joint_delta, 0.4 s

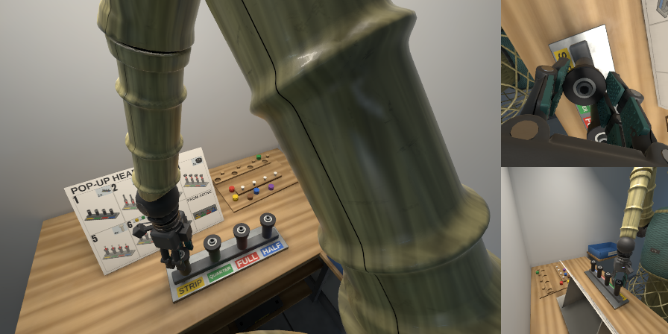R joints 149 -14 26 128 -9 -18 159, 508 27 135, 0 0 -100, 86 -52 0, 48. Torso joints 652. Base. Camera 130 -33 712, 72 -30 -63, -38 -93 0

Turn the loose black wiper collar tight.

R499501500500497500495514 B500500500
